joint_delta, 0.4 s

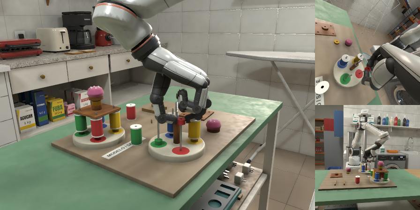R joints -26 19 94 -59 130 115, 469 126 100, -2 -1 -100, -70 -71 1, 6, tips 24 46 155, 25 83 156, 9 62 96, -14 59 85, -30 57 77. Torso joints 370. Camera 157 641 339, 57 -76 -30, -81 -59 -2

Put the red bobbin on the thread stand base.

R498525527546424560494t500503499i500497499m500500500r500500500l500500500
